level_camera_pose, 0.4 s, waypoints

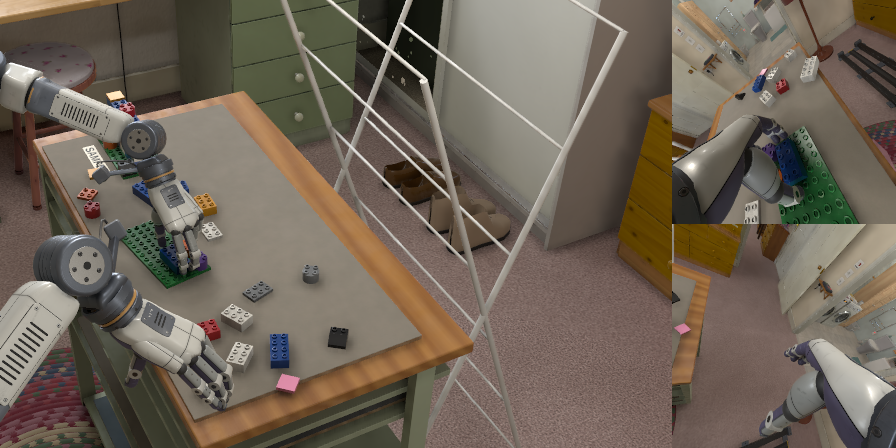R -165 919 858, 0 100 0, 100 0 -9, 96, tips 15 -12 123, 21 106 124, 4 106 125, -13 107 122, -28 104 102. L -258 1175 1425, 1 100 1, -63 0 78, 76, tips 14 0 124, 24 -90 125, 6 -91 125, -10 -41 58, -22 -41 53. Base. Camera 1214, 2 61 79, 100 -4 0
R459730465500600500600500491096t500500500i500500500m500500500r500500500l500500500 L435794606501600501437500578076t500500500i500500500m500500500r500500500l500500500 B500500500

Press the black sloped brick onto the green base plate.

L442786602501600501433500574072t501497500i499500500m500501500r500501508l501502505
